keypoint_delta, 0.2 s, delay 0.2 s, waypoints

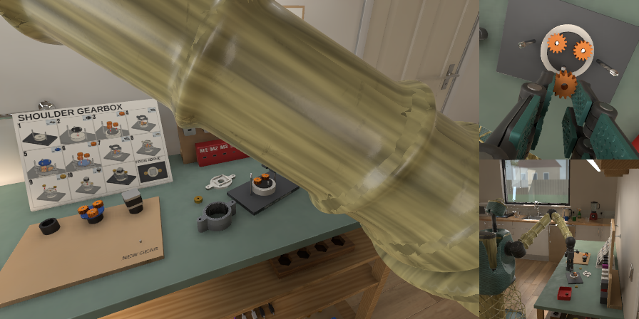R 85 317 575, 0 100 0, 78 0 63, 20. Camera 1263, -2 47 88, 100 3 0

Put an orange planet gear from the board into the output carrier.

R501504500509499508493499495
